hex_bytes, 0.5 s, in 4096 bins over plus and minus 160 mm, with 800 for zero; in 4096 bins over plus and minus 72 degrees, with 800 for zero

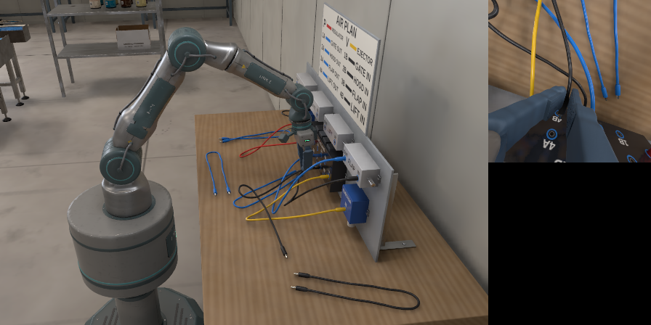R 199 766 1291, 14 99 -6, -14 8 99, 8. Base. Camera 1663, -1 50 87, 100 1 0

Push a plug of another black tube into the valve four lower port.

817802941800800800EDF800800800
